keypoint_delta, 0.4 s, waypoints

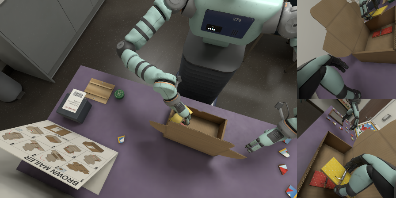R 99 728 239, -1 100 0, 65 1 -76, 41, tips 13 11 104, 18 65 105, 3 65 105. L 380 721 122, -7 100 -5, 84 8 54, 59, tips 12 -3 104, 18 -75 105, 4 -75 105. Base. Camera 850, -5 91 41, 100 6 0

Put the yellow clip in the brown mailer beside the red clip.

R572523469499501472503500525t501514498i500491499m500494499 L501500500499501500499501500t500499500i500501500m500500500 B500500500
